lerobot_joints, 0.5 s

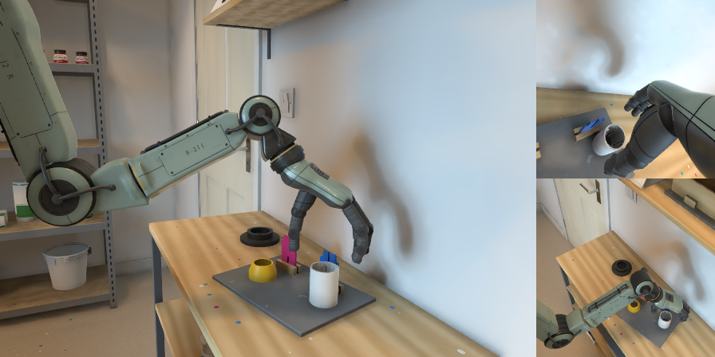R joints 24 9 108 -15 -83 23, 562 -250 939, 0 0 -100, 64 -76 0, 97, tips 20 -2 149, 27 115 150, 5 114 150, -16 115 145. Torso joints 730. Camera 68 -763 1201, 57 80 -19, 82 -58 1
{"j1.pos": 23.6, "j2.pos": 9.1, "j3.pos": 107.7, "j4.pos": -15.4, "j5.pos": -83.1, "j6.pos": 23.5, "grip.pos": 84, "thumb_x.pos": 19.6, "thumb_y.pos": -1.5, "thumb_z.pos": 149.0, "index_x.pos": 27.2, "index_y.pos": 114.7, "index_z.pos": 150.4, "middle_x.pos": 5.3, "middle_y.pos": 113.5, "middle_z.pos": 149.8, "ring_x.pos": -16.1, "ring_y.pos": 114.5, "ring_z.pos": 145.4, "t1.pos": 730.0}

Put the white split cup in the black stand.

{"j1.pos": 23.6, "j2.pos": 7.1, "j3.pos": 101.4, "j4.pos": -15.8, "j5.pos": -74.9, "j6.pos": 25.8, "grip.pos": 52, "thumb_x.pos": 19.7, "thumb_y.pos": 17.6, "thumb_z.pos": 149.0, "index_x.pos": 27.1, "index_y.pos": 94.9, "index_z.pos": 150.4, "middle_x.pos": 5.3, "middle_y.pos": 92.7, "middle_z.pos": 149.8, "ring_x.pos": -16.1, "ring_y.pos": 93.6, "ring_z.pos": 145.3, "t1.pos": 730.0}
